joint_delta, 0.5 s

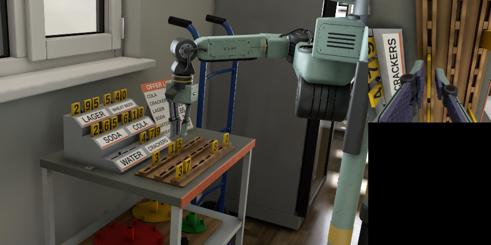R joints 65 101 -89 116 -80 86 -50, 662 -52 82, 0 0 -100, -99 -17 0, 16. Torso joints 618. Base. Camera -98 968 485, 57 -77 -28, -80 -60 5

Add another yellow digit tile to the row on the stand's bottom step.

R495485475499477485502500 B500500500
